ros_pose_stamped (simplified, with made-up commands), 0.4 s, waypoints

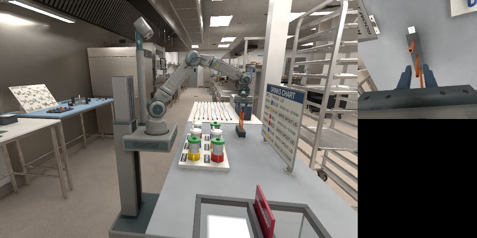R 616 95 141, 0 0 -100, -99 16 0, 26. Base. Camera 340 -1120 422, -11 96 -26, 99 12 0
pose: {position: {x: 0.6155, y: 0.0954, z: 0.1412}, orientation: {x: 0.646, y: -0.763, z: -0.001, w: 0.002}}
gripper: {position: 0.0255}
base: {forward: 0.0000, left: 0.0000, turn_left: 0.000}

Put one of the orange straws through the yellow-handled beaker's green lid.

pose: {position: {x: 0.6156, y: 0.0956, z: 0.1439}, orientation: {x: 0.644, y: -0.765, z: -0.001, w: 0.002}}
gripper: {position: 0.0065}
